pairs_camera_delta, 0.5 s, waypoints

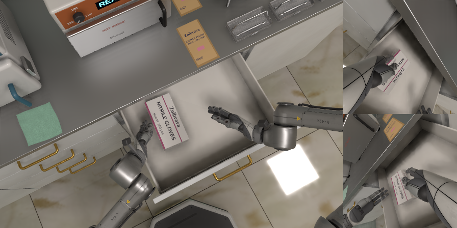R 136 65 1032, -91 38 18, -13 -66 74, 40, tips 30 104 101, 29 155 104, 5 166 110, -19 156 105. L -26 53 1075, 84 -43 34, 46 20 -87, 40, tips 30 -104 101, 29 -155 105, 4 -165 111, -19 -153 110. Camera 1884, 0 -22 -97

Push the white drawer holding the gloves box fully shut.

R: position x=+82 y=+50 z=-81 rotation rx=+8.6 ry=+2.1 rz=-0.3 thumb thumb_x=+0 thumb_y=-1 thumb_z=+1 index index_x=+0 index_y=+0 index_z=+1 middle middle_x=+0 middle_y=-1 middle_z=+1 ring ring_x=+0 ring_y=+0 ring_z=+0 | L: position x=+7 y=+11 z=-51 rotation rx=+4.7 ry=-3.2 rz=+4.6 thumb thumb_x=+0 thumb_y=+0 thumb_z=+0 index index_x=+0 index_y=+0 index_z=+0 middle middle_x=+0 middle_y=+0 middle_z=-1 ring ring_x=+0 ring_y=-1 ring_z=-2
